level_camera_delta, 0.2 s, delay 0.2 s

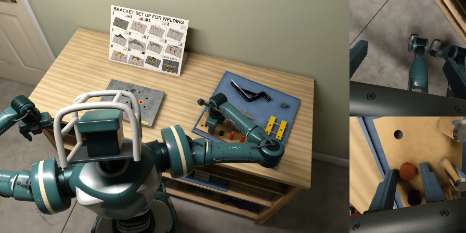R 191 1158 686, 0 100 -1, 46 1 89, 35. L -532 1044 581, 0 100 0, 96 0 29, 110. Base. Camera 1200, 1 84 54, 100 -1 0

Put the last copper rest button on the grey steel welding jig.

R500506500501500500500 L500500500 B500500500
